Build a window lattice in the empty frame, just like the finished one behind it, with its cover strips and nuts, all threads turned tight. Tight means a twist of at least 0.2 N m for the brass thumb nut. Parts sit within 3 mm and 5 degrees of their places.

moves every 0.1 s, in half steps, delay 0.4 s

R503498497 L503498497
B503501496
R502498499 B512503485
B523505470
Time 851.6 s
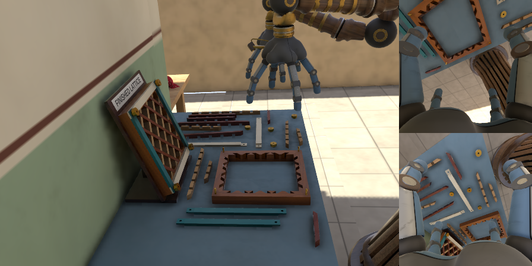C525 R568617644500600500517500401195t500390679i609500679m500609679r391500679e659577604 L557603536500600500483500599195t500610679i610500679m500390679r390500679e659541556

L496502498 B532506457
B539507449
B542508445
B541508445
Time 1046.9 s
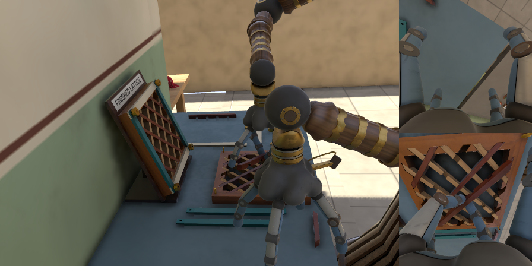C525 R543656531500600500557500418006t500487678i641500661m500512679r361500661e561554628 L534636411500600500589500454195t500610679i610500679m500390679r390500679e632601411

R506526488e502510483
R502516499
hold
hold
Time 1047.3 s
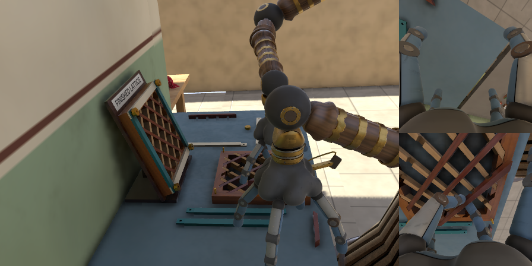C525 R548661517501600501559500420006t500487678i641500661m500512679r361500661e560559615 L534636411500600500589500454195t500610679i610500679m500390679r390500679e632601411

hold
hold
hold
R503498503
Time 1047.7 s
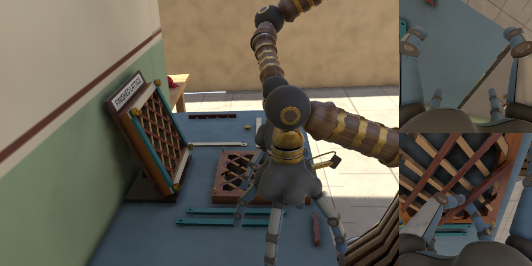C525 R548663517500600500559500419006t500487678i641500661m500512679r361500661e560559614 L534636411500600500589500454195t500610679i610500679m500390679r390500679e632601411

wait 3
R501500502
R501502502502498499500
R501504502
R501508502
R503510500
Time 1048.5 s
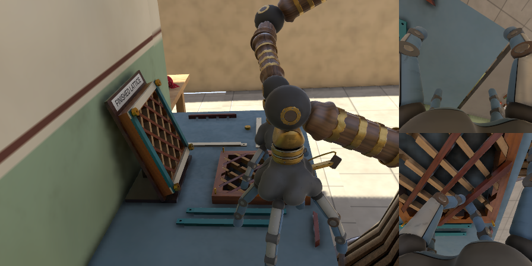C525 R548663517500600500559500419006t500487678i641500661m500512679r361500661e560559615 L534636411500600500589500454195t500610679i610500679m500390679r390500679e632601411

R503510500
R501510502
R501510502
R501510502
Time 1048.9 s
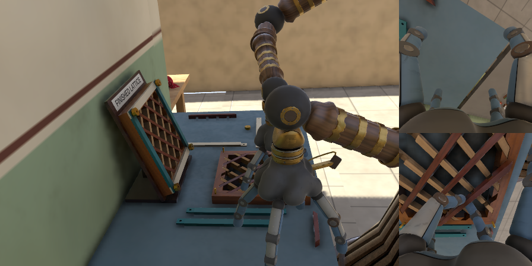C525 R548665517501600501560500420006t500487678i641500661m500512679r361500661e561560614 L534636411500600500589500454195t500610679i610500679m500390679r390500679e632601411

R501510502
R504508502
R504508502
R501508502
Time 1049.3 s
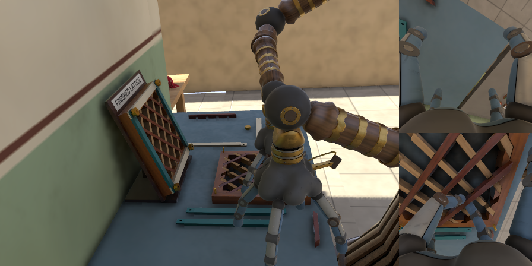C525 R548667517501600501560500420006t500487678i641500661m500512679r361500661e561561613 L534636411500600500589500454195t500610679i610500679m500390679r390500679e632601411

hold
hold
hold
Rt500510494i502500498m500485491r499500500
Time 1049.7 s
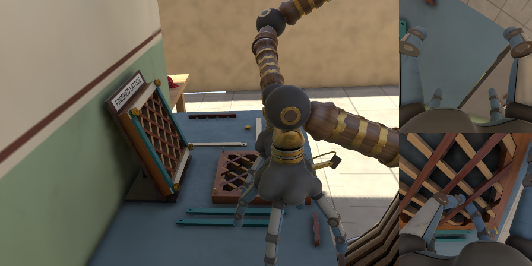C525 R548670517501600501560500420006t500487678i641500661m500512679r361500661e562563613 L534636411500600500589500454195t500610679i610500679m500390679r390500679e632601411

Rt500503498i501500499m500495497
Rt500499500i500500501m500501500r501500500
Rt500499500i499500501m500501500
Rt500498500m500502500
Rt500498500m500502500
Rt500495500i501500499m500506500r496500498
Rt500496500i503500498m500505500r495500498
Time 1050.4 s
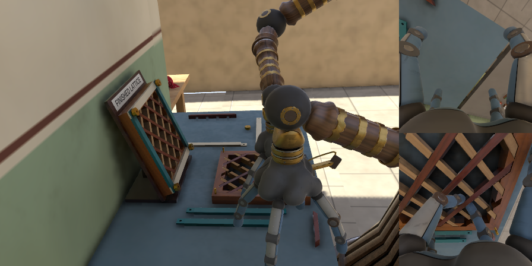C525 R548670517501600501560500420011t500484679i641500661m500515679r363500662e562563613 L534636411500600500589500454195t500610679i610500679m500390679r390500679e632601411

Ri503500497r494500497
Ri503500498
hold
Rr498500499
Ri504500497
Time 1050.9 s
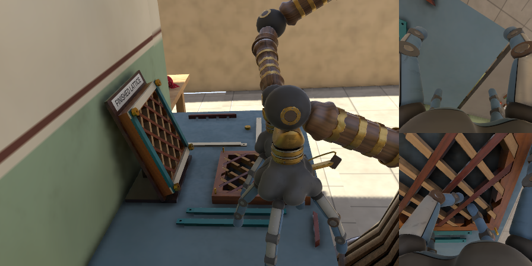C525 R548670517501600501560500420020t500480679i645500659m500520679r357500659e562563613 L534636411500600500589500454195t500610679i610500679m500390679r390500679e632601411

hold
Ri502500498
R501494502i501500499
R503488503
R503472503
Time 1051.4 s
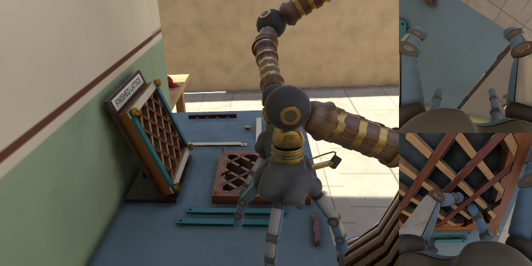C525 R548670517501600501560500420021t500480679i645500659m500520679r354500657e562563613 L534636411500600500589500454195t500610679i610500679m500390679r390500679e632601411

R500458510
R492450535500502500500e492468538
R482452561500504500500e495462561
R476468584499506498500
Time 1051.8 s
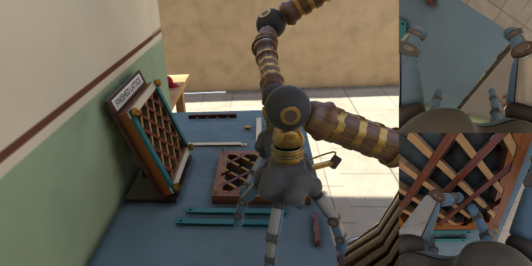C525 R548668517501600501560500420021t500480679i646500657m500520679r354500657e561561614 L534636411500600500589500454195t500610679i610500679m500390679r390500679e632601411

R471484598499508498500
R471494604500512500500
R471498601502516499500e525486575
R471500601502516499500e526482574
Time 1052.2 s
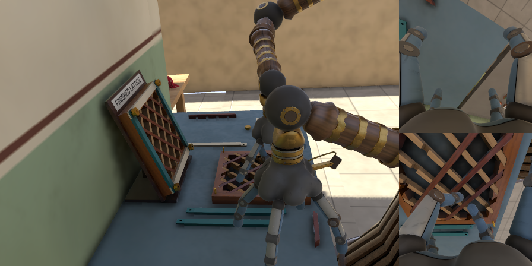C525 R545658526500600500558500419021t500480679i646500657m500520679r354500657e561555626 L534636411500600500589500454195t500610679i610500679m500390679r390500679e632601411

R471500601501516502500e530484571
R472500602501516502500e534486570
R471500604500516500500e536486566
R471500601500518500500
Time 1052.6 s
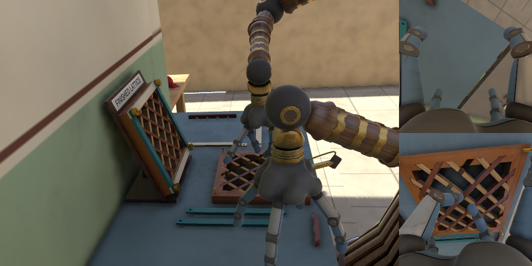C525 R538657549501600500550499413021t500480679i646500657m500520679r354500657e567552645 L534635411500600500589500454195t500610679i610500679m500390679r390500679e632601411

R471498601502518499500
R471498601502516499500
R470498602501516502500e533484548
R471500601501516502500e534486545
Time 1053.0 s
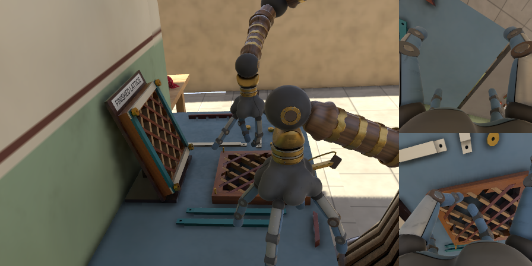C525 R531657571501600500539500408021t500480679i646500657m500520679r354500657e576549660 L534636411500600500589500454195t500610679i610500679m500390679r390500679e632601411

R471500601500516500500e534490539
R471500601500518500500e533494535
R471498601501518502500e532492533
R471500601501516502500e528492529
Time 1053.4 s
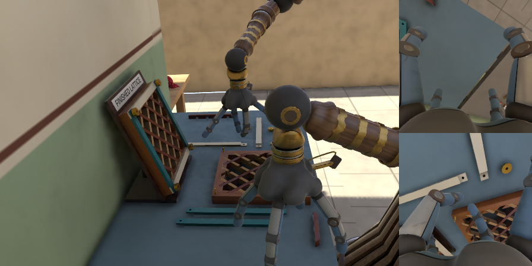C525 R524657594501600500526500404021t500480679i646500657m500520679r354500657e584546671 L534636411500600500589500454195t500610679i610500679m500390679r390500679e632601411

R471498601500516500500e523492522
R471498601500516500500e521494519
R471500601501516502500e518496516
R470500599501516502500e514498511
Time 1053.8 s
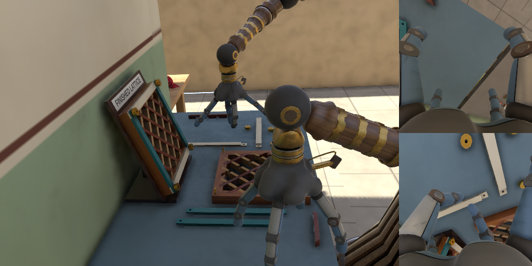C525 R518657616501600500513500401021t500480679i646500657m500520679r354500657e591545679 L534636412500600500589500454195t500610679i610500679m500390679r390500679e632601411

R470498599501518502500e512502508
R471498601501516502500e507502505
R473500600501514502500e501500502
R471504598501512502500e496504495
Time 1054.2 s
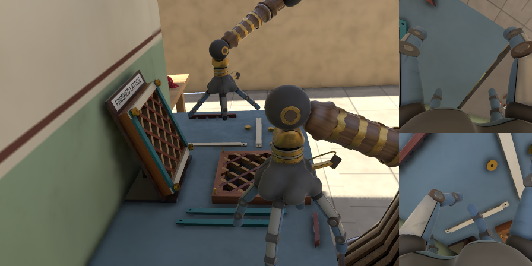C525 R511657639501600500501500400021t500480679i646500657m500520679r354500657e596544682 L534635412500600500589500454195t500610679i610500679m500390679r390500679e632601411

R474514591501508502500e490514488
R480530570501506502500e486522480
R487542547
R495540522
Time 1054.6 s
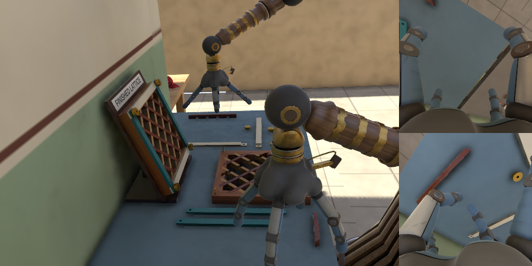C525 R504657661501600499489500401021t500480679i646500657m500520679r354500657e596544683 L534635412500600500589500454195t500610679i610500679m500390679r390500679e632601411

R499528508
R502516499
R502504499
hold
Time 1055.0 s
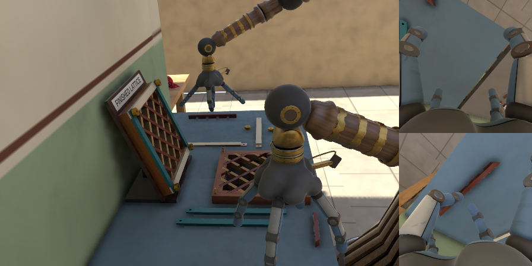C525 R500664676501600499485499401021t500480679i646500657m500520679r354500657e594550679 L534635412500600500589500454195t500610679i610500679m500390679r390500679e632601411

hold
hold
hold
hold
